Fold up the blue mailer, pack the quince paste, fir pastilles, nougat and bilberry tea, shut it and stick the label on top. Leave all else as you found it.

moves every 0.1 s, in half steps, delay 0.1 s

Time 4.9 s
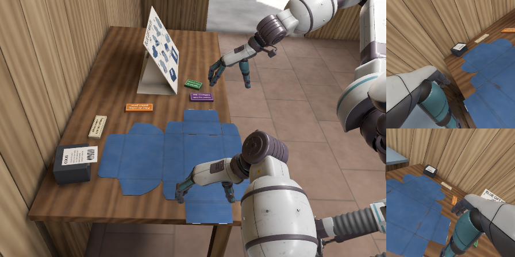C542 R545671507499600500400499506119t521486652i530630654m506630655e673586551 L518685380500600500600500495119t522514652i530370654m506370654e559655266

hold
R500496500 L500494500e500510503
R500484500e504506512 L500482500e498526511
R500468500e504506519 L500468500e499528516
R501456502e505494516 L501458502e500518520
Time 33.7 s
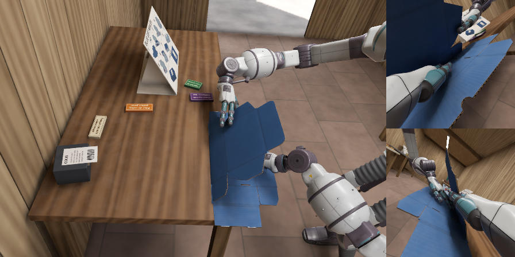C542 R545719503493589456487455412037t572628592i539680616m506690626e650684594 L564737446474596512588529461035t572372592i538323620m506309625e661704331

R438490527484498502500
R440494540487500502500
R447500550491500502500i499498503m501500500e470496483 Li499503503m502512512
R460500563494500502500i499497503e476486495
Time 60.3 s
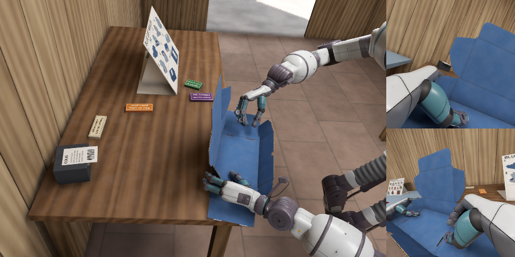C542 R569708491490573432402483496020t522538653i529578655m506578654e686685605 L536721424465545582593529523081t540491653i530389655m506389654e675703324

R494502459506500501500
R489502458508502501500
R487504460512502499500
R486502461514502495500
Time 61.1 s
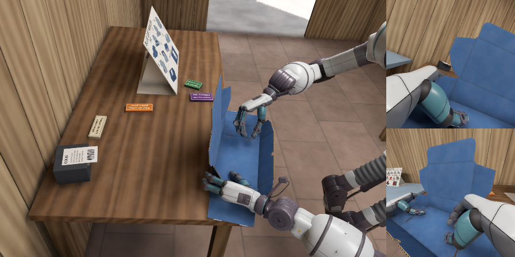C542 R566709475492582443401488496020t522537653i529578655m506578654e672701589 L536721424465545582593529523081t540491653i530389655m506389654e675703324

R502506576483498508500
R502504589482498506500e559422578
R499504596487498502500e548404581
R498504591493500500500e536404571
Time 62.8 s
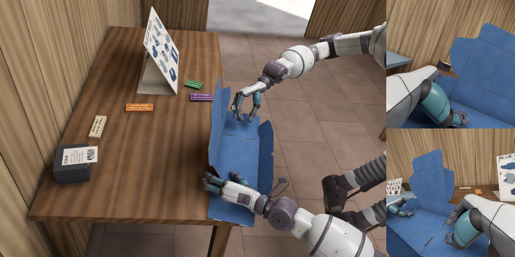C542 R566710501490573433402482495020t522537653i529578655m506578654e687676611 L536721424465545582593529523081t540491653i530389655m506389654e675703324

R488492471524476515500t500490500i500510500m500510500
R490494470524476515500t500489500i500511500m500511500
R492494469522476513500t500489500i500511500m500511500
R490494470522474513500t500489500i500511500m500511500
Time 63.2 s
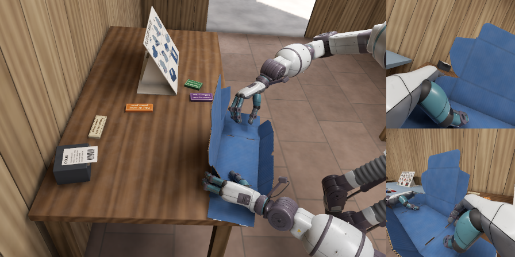C542 R565708496492582444406475476040t522528653i529588655m505588654e678675611 L536721424465545582593529523081t540491653i530389655m506389654e675703324

R488494471524474515500t500488500i500511500m500511500
R490494470524476515500t500488500i500511500m500511500
R489494468522476513500t500490500i500510500m500510500
R487498470522474513500
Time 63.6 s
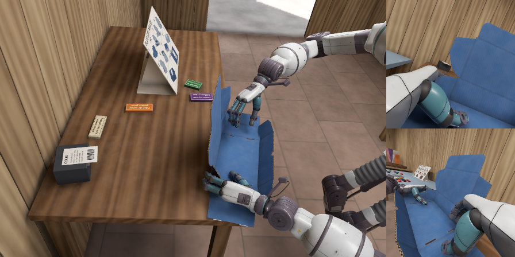C542 R563707490491590458416471455068t521514653i530602655m505602655e668675608 L536721424465545582593529523081t540491653i530389655m506389654e675703324

R484500472522472513500
R482502473521472512500
R481504474520472510500
R481508474518472511500
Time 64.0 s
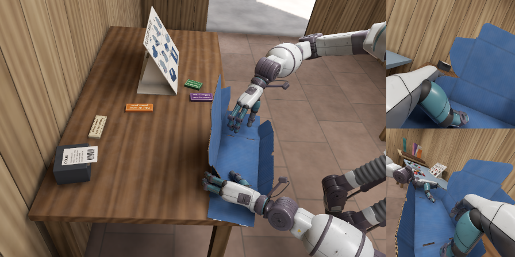C542 R560707484489595472430473434080t521508653i530609655m505609655e656676604 L536721424465545582593529523081t540491653i530389655m506389654e675703324

R481508474518472511500
R479510476520472510500
R478508474520472510500
R476510475520472510500
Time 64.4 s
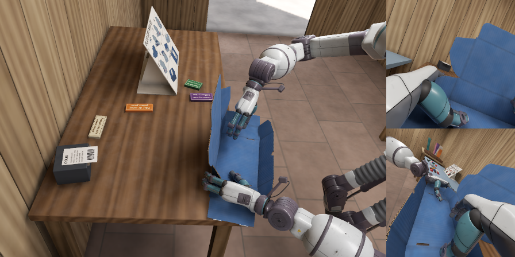C542 R557708479485598484448479417081t521508653i530609655m505609655e646676598 L536721424465545582593529523081t540491653i530389655m506389654e675703324

R478510477521472512500
R479510476521472512500
R479510476520470510500
R479512476520470510500
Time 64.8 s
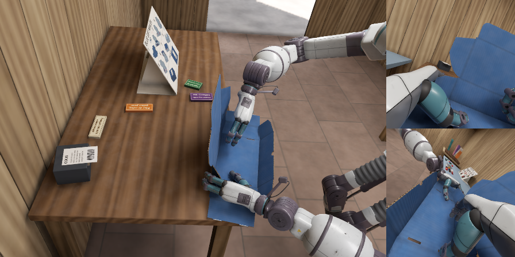C542 R552710474479598496469489406081t521508653i530609655m505609655e635675591 L536721424465545582593529523081t540491653i530389655m506389654e675703324

R478514477518472511500
R477516480517476510500
R480518487512482506500
R482520496507490502500
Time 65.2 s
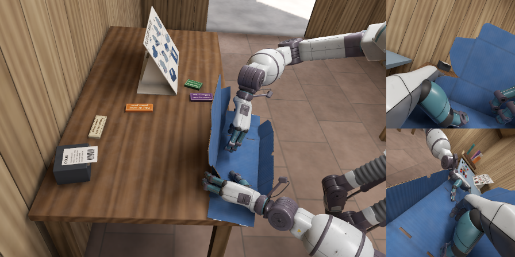C542 R548712469471596505490502401081t521508653i530609655m505609655e626674584 L536721424465545582593529523081t540491653i530389655m506389654e675703324

R483524500
R484524502 L496520505
R490516503 L496512505
L496502505
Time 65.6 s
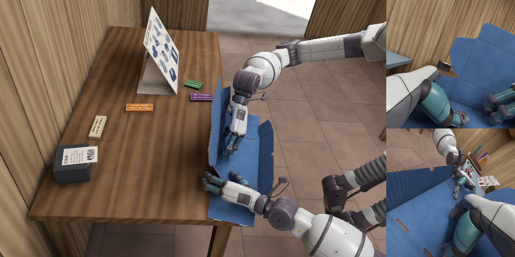C542 R544716468470595506495504400080t521508653i530608655m505609655e624675582 L536721424465545582593529523081t540491653i530389655m506389654e675703324

L496494505
L497490502
L499486498
Ri501499500 L499484498
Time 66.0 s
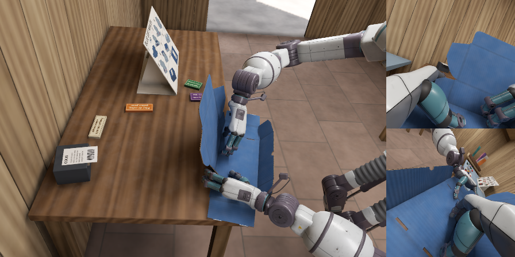C542 R544716469470595505495503400081t521508653i530609655m505609655e624675582 L536718425464546581592530524083t529493654i530389655m506389654e675704325

L499490498
Li500501500
Li500502500
hold
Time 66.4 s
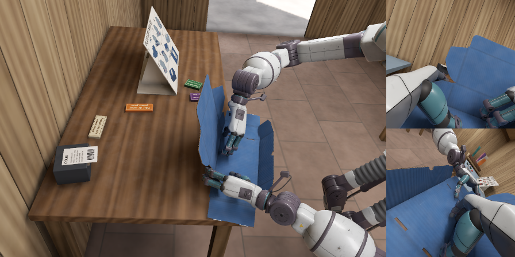C542 R544716469470595504495503400081t521508653i530609654m505609655e624675582 L536716424463546581592532523084t521494653i530389654m506389654e675704325

hold
hold
Ri500499501
L497504500
hold
Ri500499500
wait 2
R488510501503498500500 L496502501t500499500i500502500m500501500
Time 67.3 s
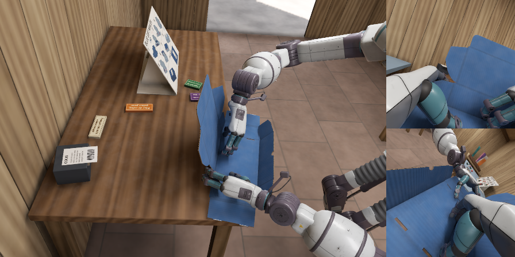C542 R544716468470595504495503400081t521508653i530608655m505609655e624675582 L535716424463546581592532523084t521494653i530390654m506389654e675704325

R480510500503494500500 L494500502499498496500t500493500i500506500m500503500
R476510498503492500500 L492500503501498494500t501486500i500510500m500505500
R476508498506492501500 L492500503501498494500t500501500i500500501m500501501
R478508497504492499500 L492500503501498494500t500505500
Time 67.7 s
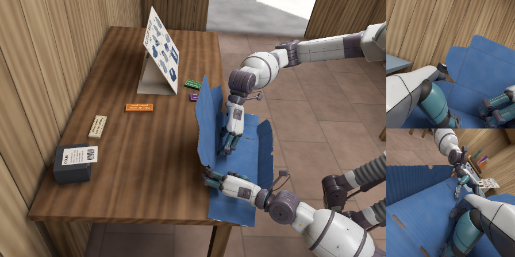C542 R541716468469595503499503400080t522508653i530608655m505609655e623675580 L535716424464547580592530524074t522488653i530394654m506392654e674704325

R476510498503492500500t498500500i501501500 L492498503499498496500i500496500
R476510498503492500500 L491500502499498496500i500498500
R476508498503492500500t497500500 L494500502501496494500
R478508497503492500500e483492488 L494500502501496494500
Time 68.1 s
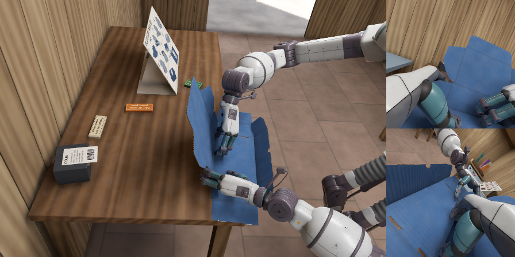C542 R537716467469595501506503400080t523508653i530608655m505609655e620674578 L533716425464548580593527526081t522492653i530390655m506392655e672704326

R479508498503492500500i500501500 L494500502499498496500i500501500
Rt498500499
Ri500501500 L498502501i500502499
R498508501 Li500502499
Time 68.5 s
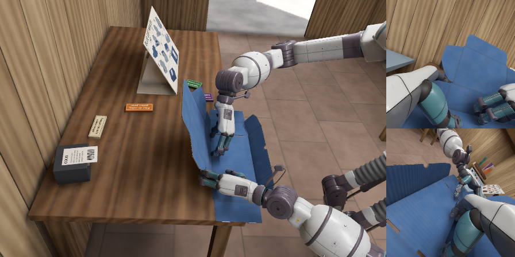C542 R533716467470595500511503401081t521508653i530608654m506609654e617673575 L532715425464549579593524528081t522493653i530390655m506392655e672705327

Li500503500
Li500502500
R493508500t500499501 Li500502500
R488510501i501501501
R487510502
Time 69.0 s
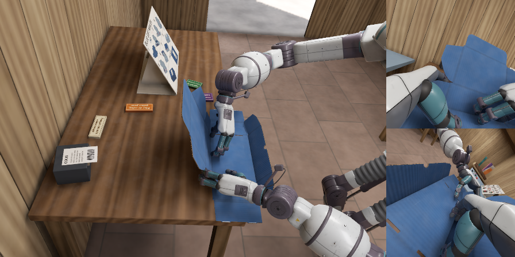C542 R533716467469595500511503401081t521507653i530609654m506609654e616673575 L532715425464549579593524528081t522493653i529391654m506392655e672705327

R490508503t501501500 Li501502501
R498506501504500502500m499499500
R510502503i501500500 Li501503501
R518500504503498500500
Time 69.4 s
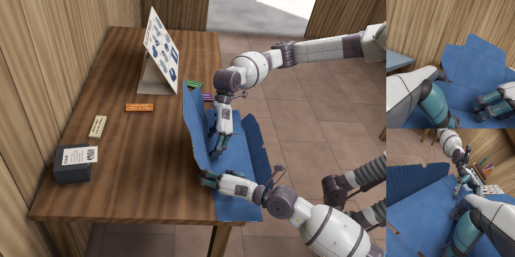C542 R531716467469595500512503401082t521507653i530609655m506609654e616673575 L532715425464549579593524528081t522493653i530391654m506392655e672705327

R522502503 Li500502500
R521506502i501499499
R516510501i500499499
R507516500 Li500499500
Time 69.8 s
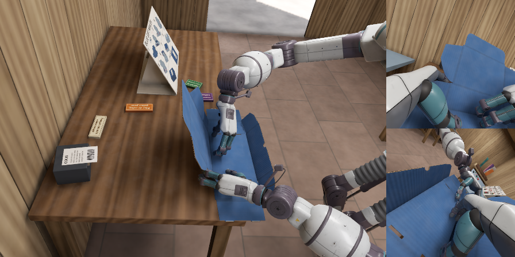C542 R535716467469595500513504401081t521508653i530609655m506608654e618673577 L532716425464549579593524527079t522493653i530394655m506392655e672705327

R504520499 L498500501
R503520500 L503502508500498500500i500498500
Ri503501501 L507502512
L511504514500498507500i500499500
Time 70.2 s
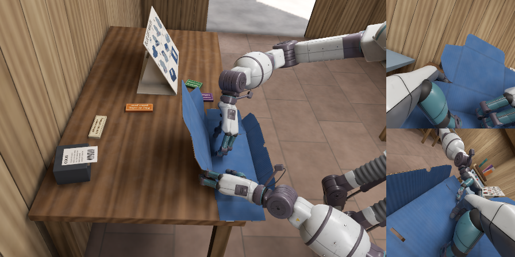C542 R536717467469595498513503401080t521508653i528607654m506608654e619674577 L532716426464549579593523528080t522493653i529393655m506392655e672706328

L513506510500498513500
R501518502i504502501 L510512507500500510500i501500500
L502518503499500506500i501501500
Ri504502501 L498522501500500503500
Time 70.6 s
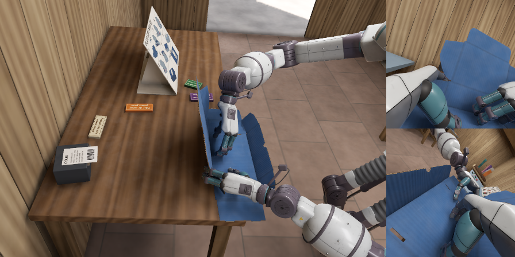C542 R536717467469595498513502401080t521508653i528607654m506608654e619674577 L535716428460547579591529529081t522493653i530390655m506392655e677711333

Ri504502501 L498526501i500502500
L498532501500500500500t496501499
Ri505503500 L497534502501500502500i499502500
L495532504t490503499i499502500
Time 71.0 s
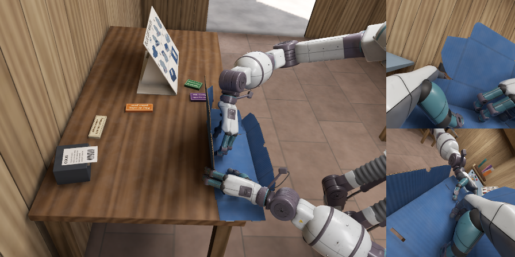C542 R536716467469595498512502401080t521508653i529607655m506608654e619674577 L535719427460546579591530529079t529490653i531390654m506392655e678711333

Lt487504500
Ri505503500 Lt484505500i499502501
Lt482506500
R503516500i505504500 L495526506t480506499
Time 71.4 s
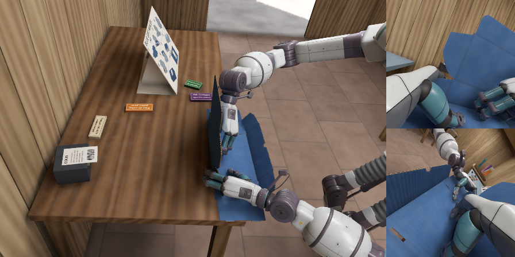C542 R536716467468595498512502401080t521508653i529608655m506608654e619674577 L535719427460546579591530529077t531489653i530392654m506392655e678711333

R508502507506494498500 Lt478507499
R514484515506492498500t500501500i503499500m500498500 Lt476507498
R515466526499498496500t500505500i499492500m500495500 Lt475508497i500500499
R515458536491508492500t500508500i497488500m500492500 Lt473508496
